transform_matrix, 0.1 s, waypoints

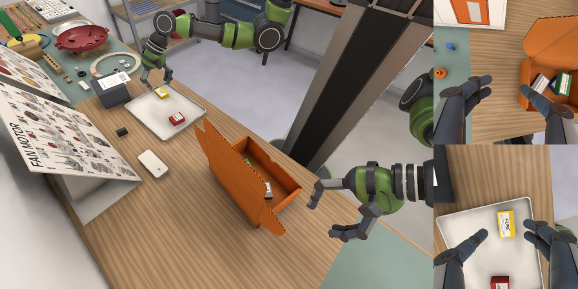R 450 -537 866, -1 -13 -99, -100 5 0, 60, tips 0 -39 145, 12 38 147, -12 38 147. L 490 204 956, 41 -16 -90, -10 -99 13, 46, tips 0 32 145, 12 -31 147, -12 -32 147. Base. Camera 751 143 1391, -41 -43 -80, -74 68 1
right matrix: -0.050 -0.999 -0.011 0.450 -0.990 0.051 -0.129 -0.537 0.129 0.005 -0.992 0.866; gripper: 0.060; thumb: 0.000 -0.039 0.145; index: 0.012 0.038 0.147; middle: -0.012 0.038 0.147
left matrix: 0.908 -0.098 0.407 0.490 -0.033 -0.986 -0.162 0.204 0.418 0.134 -0.899 0.956; gripper: 0.046; thumb: 0.000 0.032 0.145; index: 0.012 -0.031 0.147; middle: -0.012 -0.032 0.147
base: 0.000 0.000 0.000

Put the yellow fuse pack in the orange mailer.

right matrix: -0.051 -0.999 -0.011 0.451 -0.991 0.052 -0.123 -0.537 0.123 0.005 -0.992 0.823; thumb: 0.000 -0.039 0.146
left matrix: 0.910 -0.094 0.403 0.490 -0.031 -0.987 -0.160 0.204 0.412 0.133 -0.901 0.956; thumb: 0.000 0.033 0.145
